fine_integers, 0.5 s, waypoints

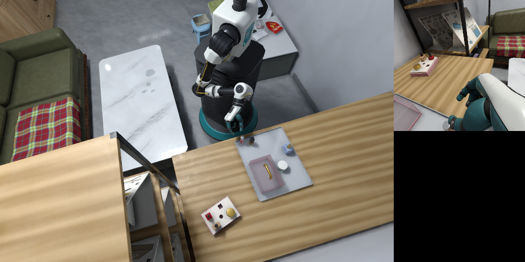R 290 -420 128, 63 -36 -69, -50 -87 0, 18, tips 15 23 124, 15 70 126, 6 43 75, -10 40 66, -22 39 60. Base. Camera 473 -872 1141, -33 29 -90, 80 58 -10
28994,-42009,12822,26191,-7007,11208,1840,1527,2339,12423,1541,7018,12551,648,4340,7479,-957,3989,6641,-2156,3908,5995,0,0,0

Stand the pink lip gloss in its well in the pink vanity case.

29827,-41533,11728,26189,-6999,11226,1819,1524,2363,12421,1530,6951,12561,642,4418,7436,-957,3991,6666,-2134,3912,6023,-2,-9,7
